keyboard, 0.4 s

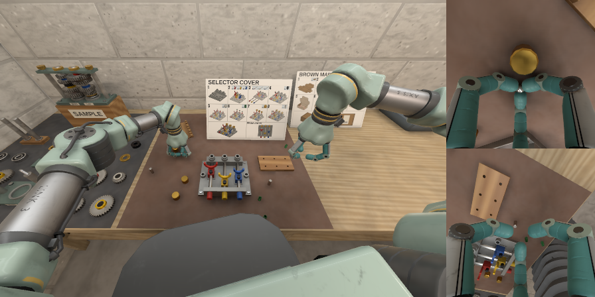R 267 385 333, 0 100 0, -11 0 -99, 24, tips 0 -20 132, 17 10 132, -17 10 133. L -205 556 487, 0 100 0, 5 0 100, 8, tips 0 11 132, 11 -6 132, -10 -6 132. Base. Head -12 46. Camera 1376, 0 72 69, 100 0 0

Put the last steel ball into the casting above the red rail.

R> x1 L> d30 r43 s12 x8
